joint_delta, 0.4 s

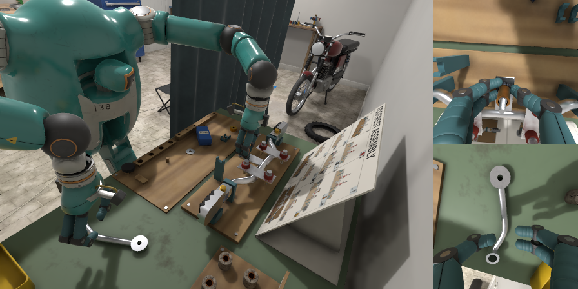R joints 101 76 -103 116 94 -64 122, 410 -269 889, 0 0 -100, 42 -91 0, 28, tips 0 -23 130, 12 22 131, -12 22 131. L joints 90 48 -73 79 90 -84 -40, 549 152 921, 1 -4 -100, -1 100 -4, 13, tips 0 15 144, 12 -14 145, -12 -16 146. Torso joints 472. Base. Camera 762 -406 1346, -41 71 -57, 83 55 9

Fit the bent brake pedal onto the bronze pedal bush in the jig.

R462470482484455543516501t500500500i500500500m500500500 L497497497496497503499487t500465478i500527487m500529486 T499 B500500500
